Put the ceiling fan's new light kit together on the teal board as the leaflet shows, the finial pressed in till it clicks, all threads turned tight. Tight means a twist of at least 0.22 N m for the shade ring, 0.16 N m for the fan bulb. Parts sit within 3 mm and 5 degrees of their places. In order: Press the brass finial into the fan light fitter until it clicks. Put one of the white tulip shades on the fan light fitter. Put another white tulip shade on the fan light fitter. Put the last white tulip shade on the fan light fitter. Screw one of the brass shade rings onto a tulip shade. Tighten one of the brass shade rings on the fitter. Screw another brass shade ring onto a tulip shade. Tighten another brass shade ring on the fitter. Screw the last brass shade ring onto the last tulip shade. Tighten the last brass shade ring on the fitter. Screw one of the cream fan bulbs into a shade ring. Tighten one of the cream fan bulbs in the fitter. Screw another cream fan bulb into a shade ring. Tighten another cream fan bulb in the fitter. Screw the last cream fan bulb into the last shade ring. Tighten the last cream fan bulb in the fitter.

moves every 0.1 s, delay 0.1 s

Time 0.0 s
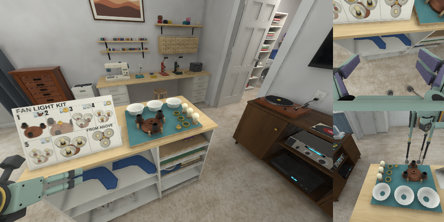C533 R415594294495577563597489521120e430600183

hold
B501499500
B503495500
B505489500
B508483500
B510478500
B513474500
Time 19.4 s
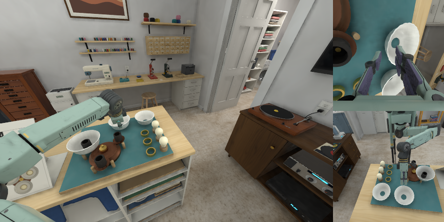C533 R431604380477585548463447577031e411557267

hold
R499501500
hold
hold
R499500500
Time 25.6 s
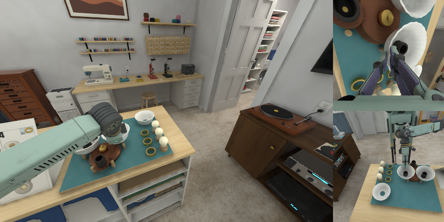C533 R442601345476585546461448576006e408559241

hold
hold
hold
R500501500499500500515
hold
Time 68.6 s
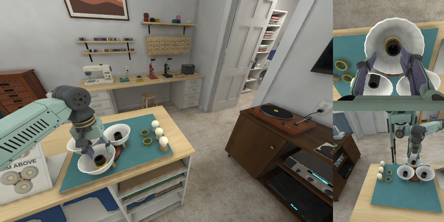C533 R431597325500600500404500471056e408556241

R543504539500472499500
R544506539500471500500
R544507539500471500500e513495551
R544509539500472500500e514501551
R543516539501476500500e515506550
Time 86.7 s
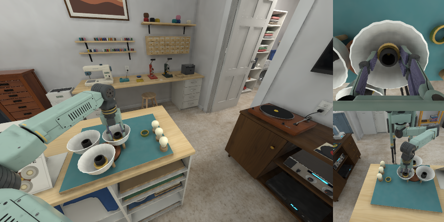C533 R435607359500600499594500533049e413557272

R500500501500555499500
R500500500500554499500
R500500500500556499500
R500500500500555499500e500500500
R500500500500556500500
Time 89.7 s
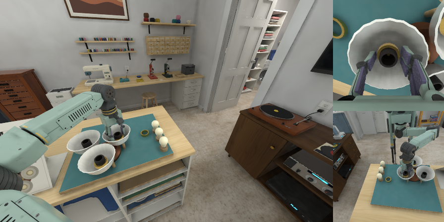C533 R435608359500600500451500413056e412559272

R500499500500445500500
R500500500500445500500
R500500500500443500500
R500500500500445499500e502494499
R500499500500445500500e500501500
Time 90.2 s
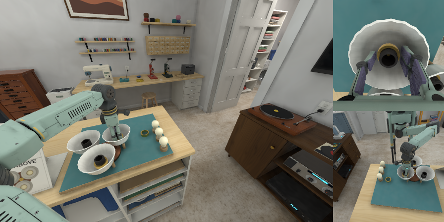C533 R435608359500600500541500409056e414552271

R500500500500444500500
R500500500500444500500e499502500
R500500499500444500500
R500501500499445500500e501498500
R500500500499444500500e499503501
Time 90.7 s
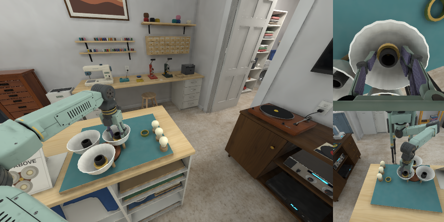C533 R435608359500600500600500500056e414552271

R500500500500445500500
R500500500500444500500e499501498
R500500500500445500500e499503500
R500500500500444500500
R500500500499448500500e500501501
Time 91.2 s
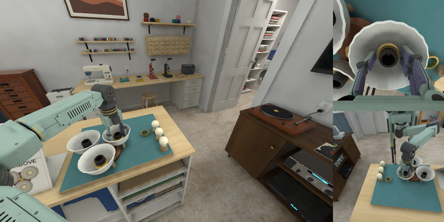C533 R435608359500600500551500586056e414552271

R500499500500467500500e497509502
hold
hold
R500500500500500500487
hold
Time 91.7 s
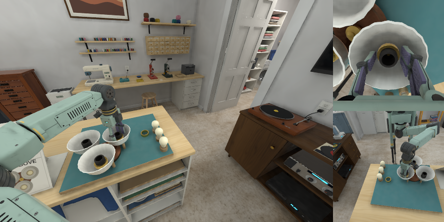C533 R435608359500600500513500599056e414553271

hold
hold
hold
hold
hold
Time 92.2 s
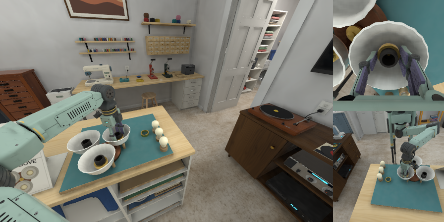C533 R434608359500600500513500599050e414553271

R500500501500500500490
R500500501500504500500
R500500501500523500500
R500500501500544500500
R500500500500554500500
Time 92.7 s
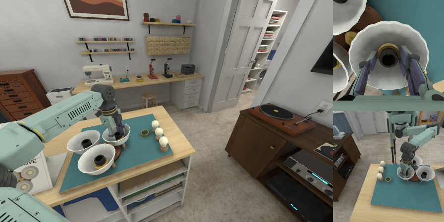C533 R434608359500600500536500593049e413554271

R500500500500555500500
R501500500500556500500
R501500500501556500500
R501500500500556499500
R500500500500554499500
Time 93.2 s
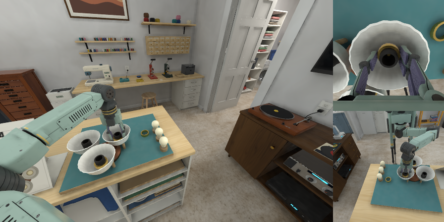C533 R435608359500600500598500518049e412560272

R500500500500556499500
R500500500500555499500e500500500
R500500500500555499500
R500500500500555499500
R500500500500555500500
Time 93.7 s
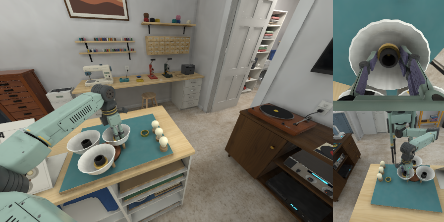C533 R434608359500600500565500424049e411563273

R500500500500555500500e501494498
R500500500500554500500
R500500500500555500500
R500500500500555500500
R500500500500556500500e501494498
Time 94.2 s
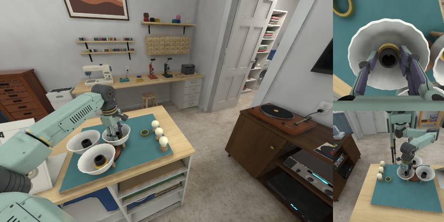C533 R435608359500600500469500405049e411564273

R499500500500555500500
R499500500501555500500e499501498
R499500500501556500500
R499500500500551500500
R500500500500532500500
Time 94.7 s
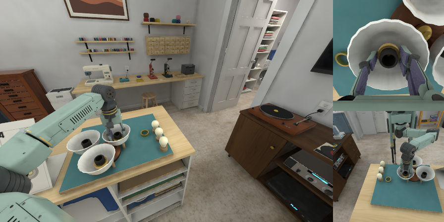C533 R435608359500600500403500477049e411564273

hold
hold
R499500500500500499500
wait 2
R500500500500500499510
R500500500500500499507
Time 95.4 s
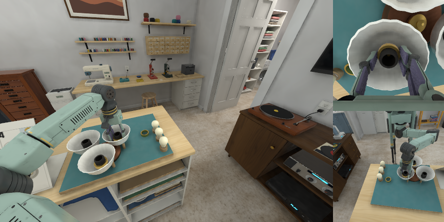C533 R435608359500600499400500496049e411566274

hold
hold
R500500500500496500500
R500500500500477500500
R500500500500456500500
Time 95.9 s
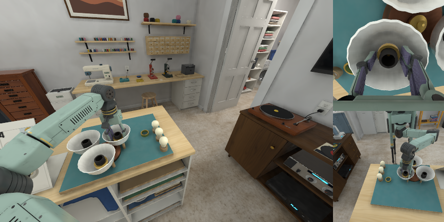C533 R435608359500600500401500490056e411566274

R500500500500446500500
R500500500500444500500
R500500500500444500500
R500500500500445500500
R500500500500445500500
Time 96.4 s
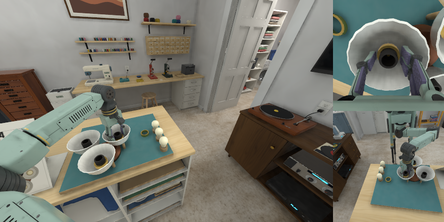C533 R435608359500600500455500411056e412561272

R500500500499444500500
R500500500500445500500
R500499500500445500500
R500499500500444500500
R500500500500445500500
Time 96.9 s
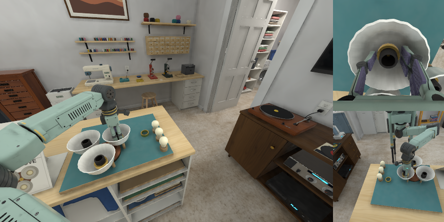C533 R435608359500600500554500416056e413555271

R500500500500444500500e501497499
R499500500500444500500
R500500500500444500500e501498500
R500500500500444500500e499502500
R500500500500444500500
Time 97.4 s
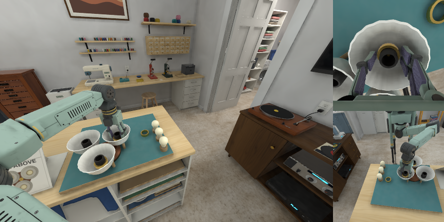C533 R435608359500600500600500505056e414551271

R500500500499445500500e499502499
R500500500500445500500e498505501
R500500500500444500500
R500500500500444500500e500501500
R500500500500447500500
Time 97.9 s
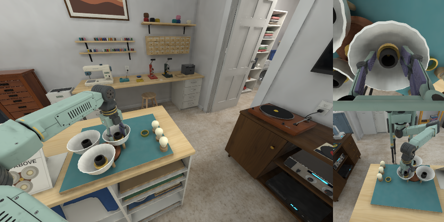C533 R434608359500600500547500588056e414552271

R500501500500467500500e500501500
R500500500500488500500
hold
R500500500500500500487
hold
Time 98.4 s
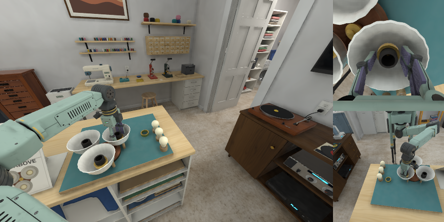C533 R435608359500600500508500600056e414552271

hold
hold
hold
hold
R500500500500500500490
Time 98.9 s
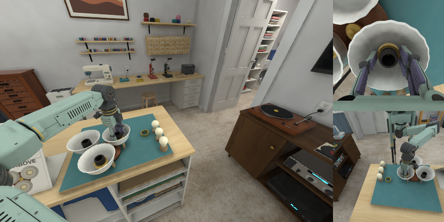C533 R435608359500600500508500600050e414552271

hold
R500500500500504500500
R500500500500523500500
R500500500500543500500
R500500500500553500500
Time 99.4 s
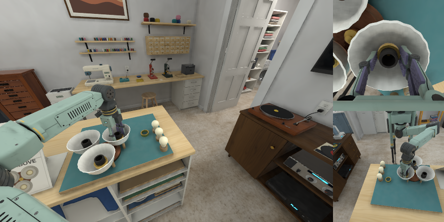C533 R435608359500600500523500597049e414553271

R500500500500555500500
R500500500500556500500
R500500500500555500500
R500500500500556500500
R500500500500556500500
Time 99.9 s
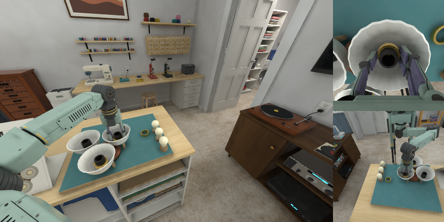C533 R434608359500600500597500523049e412559272

R500500500500556500500
R500500500500555500500
R501500500500554499500e499504500
R501500500500556499500e500497499
R501500500500556499500
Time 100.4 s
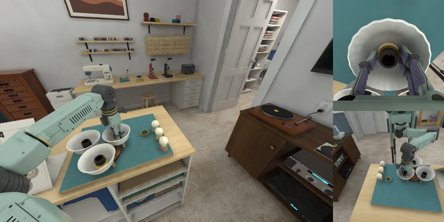C533 R434608359500600500577500436049e411564273

R500500500500555500500
R500500500500556500500e500500499
R500500500500555500500e501494498
R500500500500555500500
R500500500500556500500
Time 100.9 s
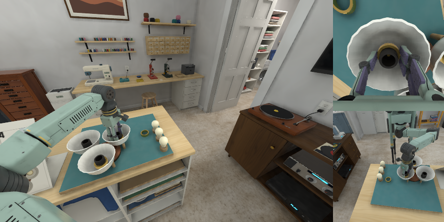C533 R434609359500600500484500401049e411563273

R500500500500556500500e500500499
R500500500500555500500e501494498
R500500500500555500500
R500500500500551499500
R500500500501532499500
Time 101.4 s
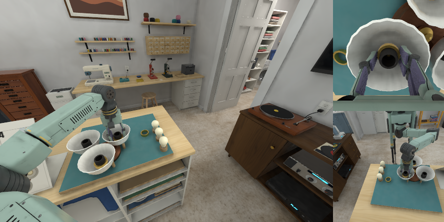C533 R435609359500600499407500464049e411564273

R500500502501514500500
hold
hold
R500500502501503500510
R500500502501503500507
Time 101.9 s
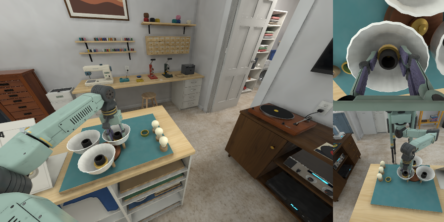C533 R435609358501600499401500489049e411565273

hold
hold
hold
hold
hold
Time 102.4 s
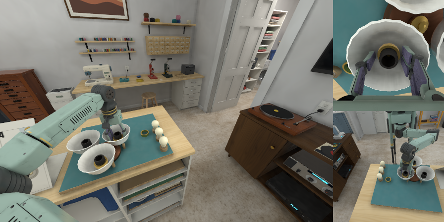C533 R435609359501600500400500492059e411565273

hold
hold
R500485500500491500500
R501470501500482500500
R506463504500474500500
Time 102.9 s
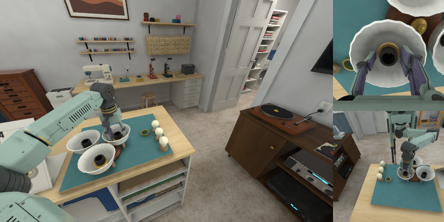C533 R435604359501600500402501483056e412564273

R514465510500466500513
R528477519499460500500
R541491527499456500500
R547500532500454501500
R546506531500456501500
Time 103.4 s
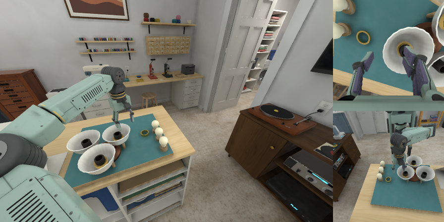C533 R449592368501600499436500423069e419552283

R540520526500467500500e520497528
R533535522501478499500
R520543514501490500500
R509542506501497500500
R503526501
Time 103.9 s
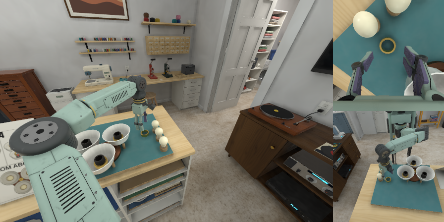C533 R466607380500600499475499403069e429553298

R501510500
hold
hold
R499508500
R500517500500501500500
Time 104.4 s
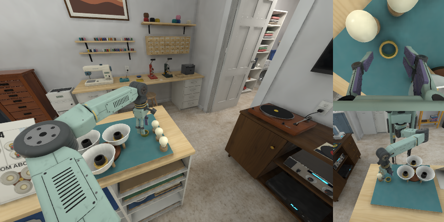C533 R466612380500600500476500403069e428556298

R500521500
R500519500
R500512499
hold
R500500500
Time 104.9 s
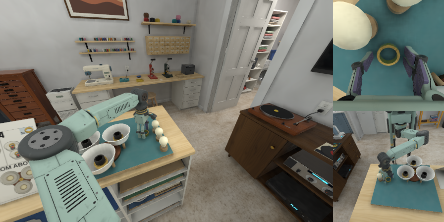C533 R466621380500600500475500403069e426560298

R500500500500500500474
hold
hold
hold
hold
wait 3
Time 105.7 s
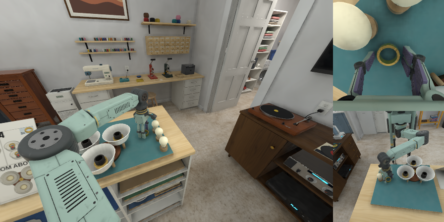C533 R466621380500600500475500403059e426560298

hold
hold
hold
hold
R500500500500500499490
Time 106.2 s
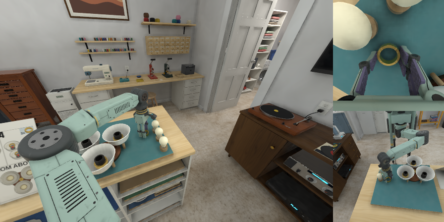C533 R466621380500600500475500403050e426560298

hold
R500500500500500500500
hold
hold
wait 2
R499485500500486500500
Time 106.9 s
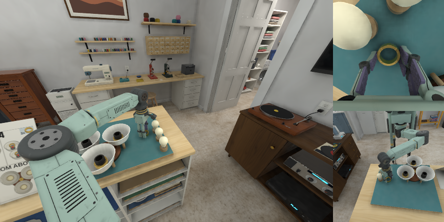C533 R466621380500600500475500403049e426560298

R498469500500470500500
R496460498500457500500
R494461496499450500500e504479494
R489462495499445500500e501484491
R484464492499444500500e500483488
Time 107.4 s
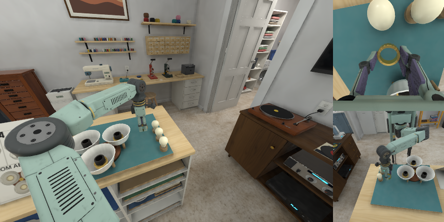C533 R464606379500600500532500405049e428552296

R479468490500445500500e496489486
R475472487500445500500e494489483
R471479486499446500500e491494482
R468483484499445500500e490496481
R467489483499446500500e491493478
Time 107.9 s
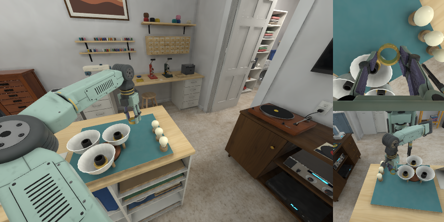C533 R453590373501600500598500479049e425545288

R466493482499446500500e490496478
R464495482499445500500e489500478
R465499482499446500500e491498476
R464500482499445501500e492499478
R465500482500447501500e491503480
